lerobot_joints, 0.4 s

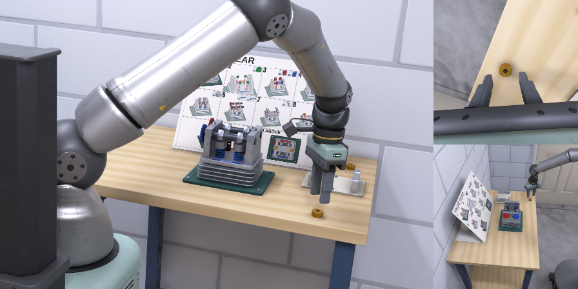R joints 59 47 34 87 -30 55 -137, 504 -356 54, 0 0 -100, 86 50 0, 41. Torso joints 518. Camera -808 -460 545, 92 24 -29, 28 -96 8
{"j1.pos": 59.4, "j2.pos": 46.7, "j3.pos": 33.6, "j4.pos": 87.3, "j5.pos": -29.6, "j6.pos": 55.1, "j7.pos": -137.2, "grip.pos": 38, "t1.pos": 518.3}

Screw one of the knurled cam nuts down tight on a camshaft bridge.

{"j1.pos": 58.4, "j2.pos": 49.6, "j3.pos": 31.9, "j4.pos": 88.0, "j5.pos": -31.1, "j6.pos": 51.6, "j7.pos": -136.1, "grip.pos": 38, "t1.pos": 518.3}
